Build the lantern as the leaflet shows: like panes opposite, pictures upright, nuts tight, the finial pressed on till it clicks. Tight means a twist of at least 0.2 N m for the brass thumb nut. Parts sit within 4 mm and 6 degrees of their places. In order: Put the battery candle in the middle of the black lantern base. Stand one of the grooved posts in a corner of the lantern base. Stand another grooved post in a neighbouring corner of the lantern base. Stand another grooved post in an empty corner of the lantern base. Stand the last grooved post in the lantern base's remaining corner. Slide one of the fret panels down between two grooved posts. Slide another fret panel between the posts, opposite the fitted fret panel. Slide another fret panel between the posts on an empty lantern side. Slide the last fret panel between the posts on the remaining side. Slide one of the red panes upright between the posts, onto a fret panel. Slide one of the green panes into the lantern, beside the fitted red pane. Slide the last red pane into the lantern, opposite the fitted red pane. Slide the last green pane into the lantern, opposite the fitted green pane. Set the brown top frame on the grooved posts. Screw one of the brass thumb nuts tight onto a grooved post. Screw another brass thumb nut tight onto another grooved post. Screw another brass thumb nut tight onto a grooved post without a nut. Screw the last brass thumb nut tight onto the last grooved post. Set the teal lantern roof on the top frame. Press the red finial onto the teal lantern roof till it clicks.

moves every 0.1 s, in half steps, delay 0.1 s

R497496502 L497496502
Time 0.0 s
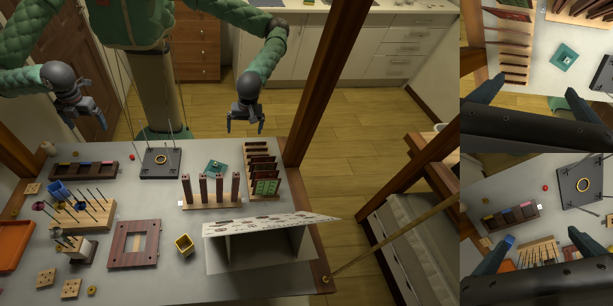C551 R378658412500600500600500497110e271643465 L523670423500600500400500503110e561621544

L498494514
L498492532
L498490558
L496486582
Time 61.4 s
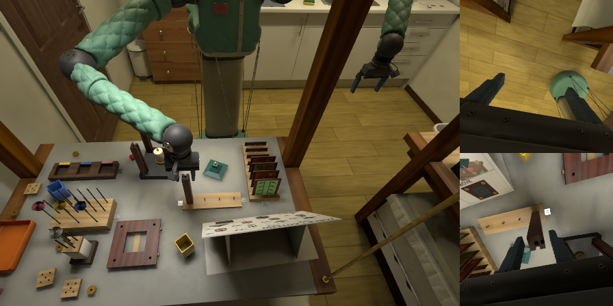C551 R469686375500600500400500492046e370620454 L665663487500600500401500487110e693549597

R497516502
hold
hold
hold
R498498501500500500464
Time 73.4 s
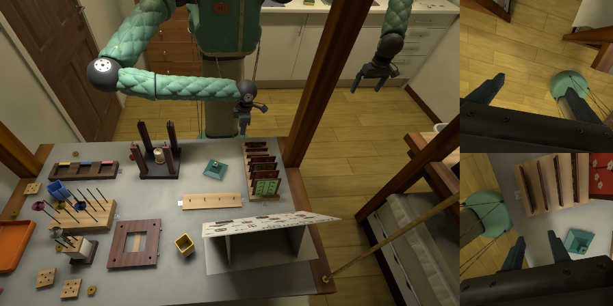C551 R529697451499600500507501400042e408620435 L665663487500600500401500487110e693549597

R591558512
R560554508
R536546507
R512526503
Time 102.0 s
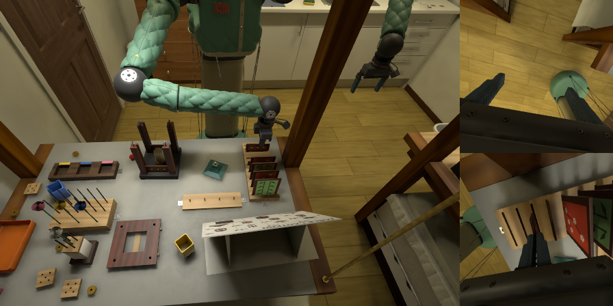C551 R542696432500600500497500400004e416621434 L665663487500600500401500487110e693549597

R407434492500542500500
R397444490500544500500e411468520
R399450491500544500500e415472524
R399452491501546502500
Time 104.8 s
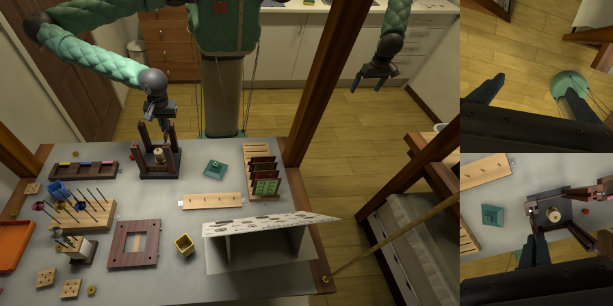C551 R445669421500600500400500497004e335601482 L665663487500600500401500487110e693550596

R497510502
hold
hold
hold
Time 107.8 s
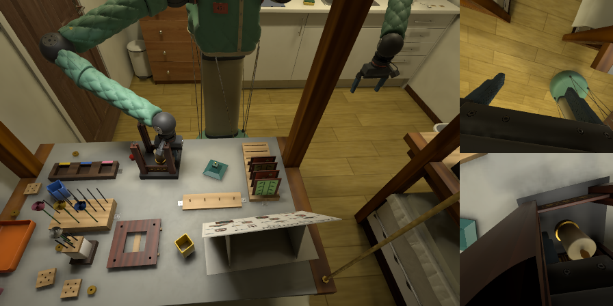C551 R445711421500600500400500497020e340616480 L665663487500600500401500487110e693550597

R497400502
R497392502e490460500
R498388501e492454496
R498390501
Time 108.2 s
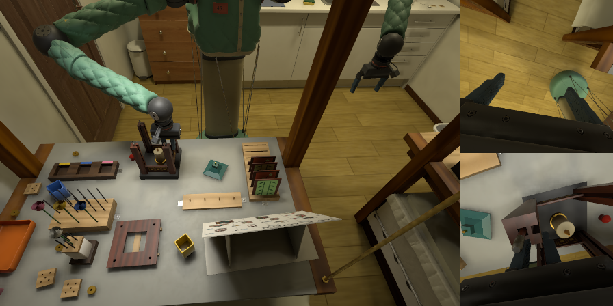C551 R445691421500600500400500497023e337607481 L665663487500600500401500487110e693550597

R503388500
R522400503501490502500
R545418502501478504500
R574454503499464506500
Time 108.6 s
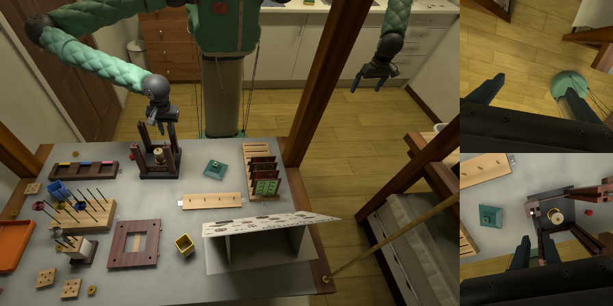C551 R449669421499600500400499492023e338601478 L665663487500600500401500487110e693550597

R595484504499456508500e572502414
R602508503499452508500e589510409
R607516502496452508500e594516413
R602522503495452507500e593516421
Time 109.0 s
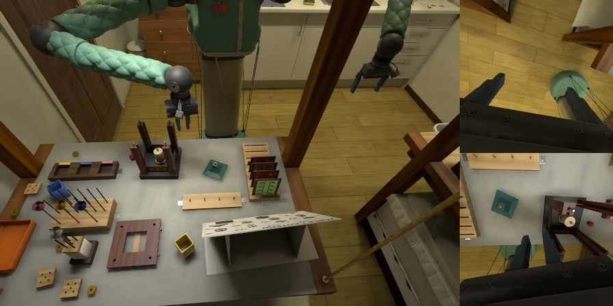C551 R469667422494600498408493461023e355603461 L665663487500600500401500487110e693550596

R601524504495452507500
R599526503495454507500
R602528503494452505500
R604526502494452505500
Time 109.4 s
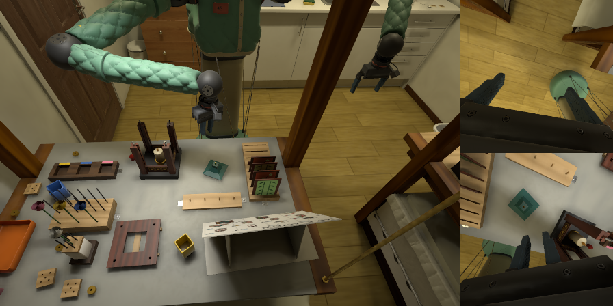C551 R491672422490599491427487433023e375606447 L665663487500600500401500487110e693549597

R602526500494454505500e605510445
R602524500492454503500e604506451
R604526502490452503500
R603526505491452502500
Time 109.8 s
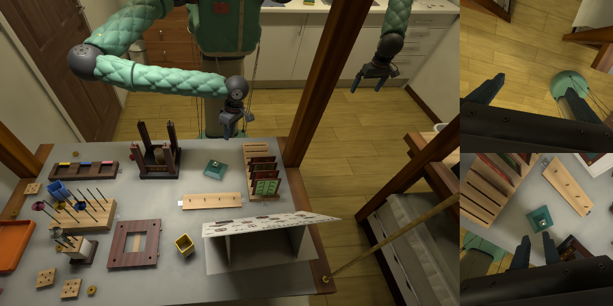C551 R513678422491598483455481413023e395608437 L665663487500600500401500487110e693549597

R605526504491452502500
R605530501491452502500
R601538502490456500500
R588552502492462499500e586524486
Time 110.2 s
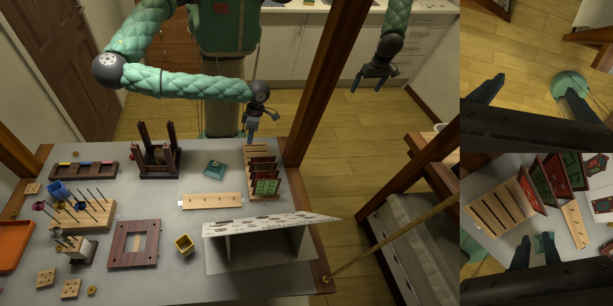C551 R536685422496597475488474404023e415611432 L665663487500600500401500487110e693549597

R574570503493466498500e575530492
R542586502496480498500
R512592503499492498500
R497582502
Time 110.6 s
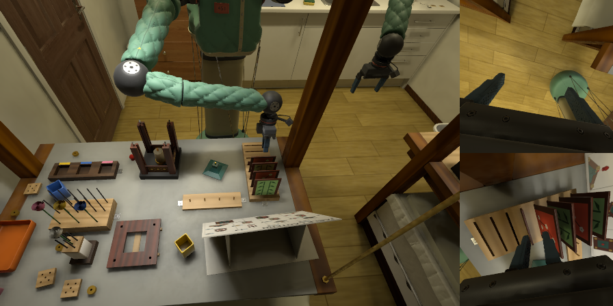C551 R549701423501596471507471405023e426619432 L665663487500600500401500487110e693549597

R496556501
R497530502
R498508501
hold
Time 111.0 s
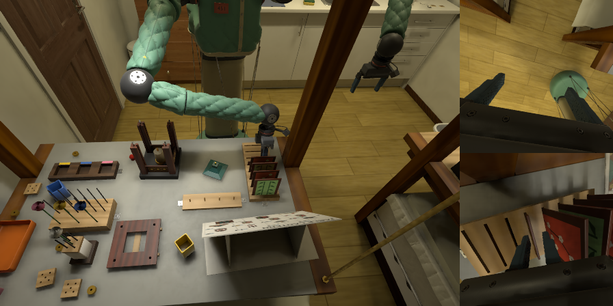C551 R549712423502596471507471405023e426623433 L665663487500600500401500487110e693549597

hold
R497512502
R497528502
R497534502
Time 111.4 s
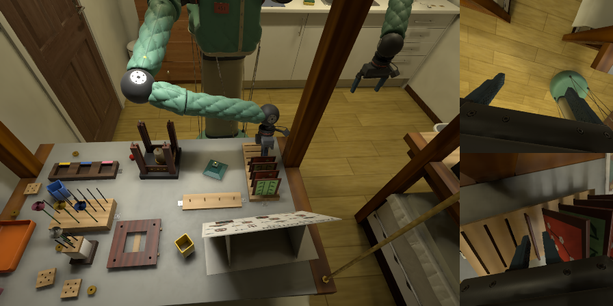C551 R549714423502596471507471405023e427625433 L665663487500600500401500487110e693549597

R498528501
R498516501
R498504501
hold
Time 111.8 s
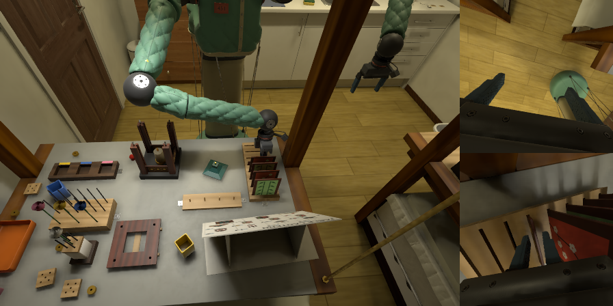C551 R549720423502596471507471405023e427628434 L665663487500600500401500487110e693549597

hold
hold
R498498501500500500477
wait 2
R497496502
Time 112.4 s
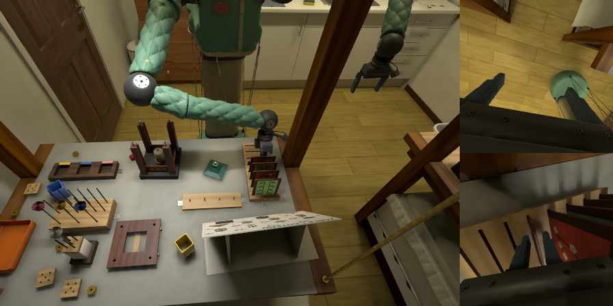C551 R549720423502596471507471405007e427628434 L665663487500600500401500487110e693549597

hold
hold
hold
hold
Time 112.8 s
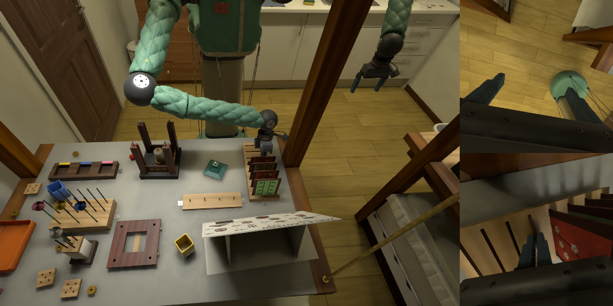C551 R549720423502596472507472404006e427628434 L665663487500600500401500487110e693550597

R498490497500500500500
R499484498506500501500
R499476498518500501500
R499474498528500500500
R496472498534500501500
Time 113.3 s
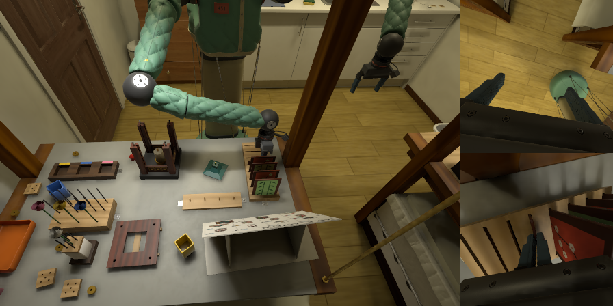C551 R549717423501598482507482402005e426626434 L665663487500600500401500487110e693549597

R497466500530500502500
R498438501518500501500
R498410501
R494392502503502500500e496444485
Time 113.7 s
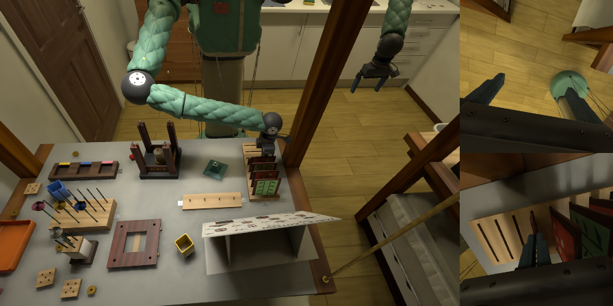C551 R549708423500600499507499400004e425621432 L665663487500600500401500487110e693549597

R485392504503504500500
R460400501500514500500
R432414501500524500500
R409434501500530500500
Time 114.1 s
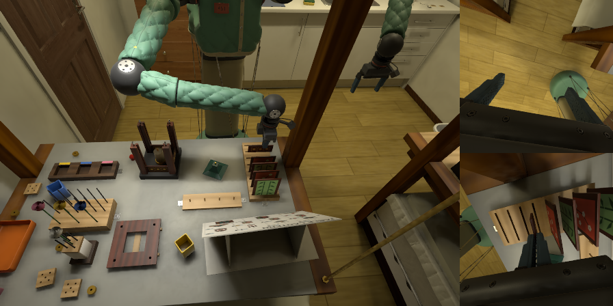C551 R543686423500600500500500400004e416610432 L665663487500600500401500487110e693549597

R396446501500534500500
R392454502501536502500
R394456502501536502500
R393458501501536502500
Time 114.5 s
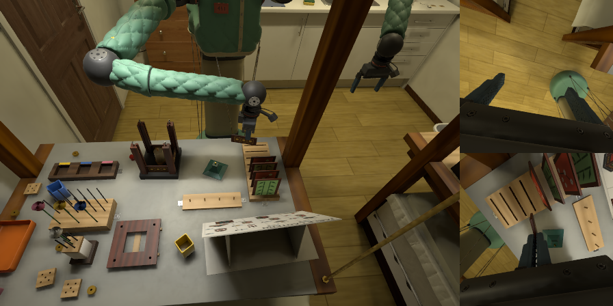C551 R522675423500600500476500403004e394605437 L665663487500600500401500487110e693549597

R393460501500536500500e409480539
R393460501500538500500e411476542
R392460502500538500500e416476546
R390460503501536502500e417480550
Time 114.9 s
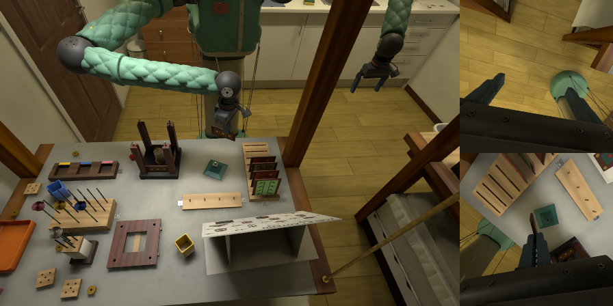C551 R500667422500600499450500413004e373600447 L665663487500600500401500487110e693549597

R392460502501536502500e420480553
R390460500500536500500e418478560
R393464501500536500500
R392470502500538500500
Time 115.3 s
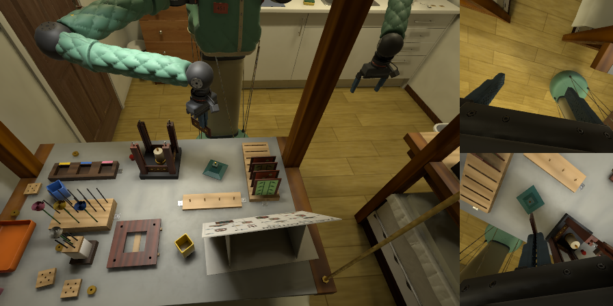C551 R477659422500600499429500429004e354595461 L665663487500600500401500487110e693549597

R387478503500538500500
R386486501500538500500
R383492501501540502500e433488576
R386496501501540502500e442490574
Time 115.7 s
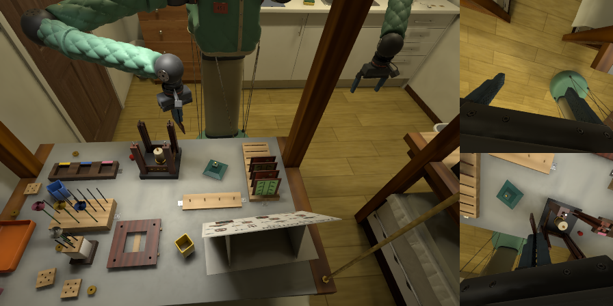C551 R454655422500600500412500452004e337593478 L665663487500600500401500487110e693550597

R388496500500538500500e446490576
R385500500500538500500
R389508501500538500500
R394522502500536500500
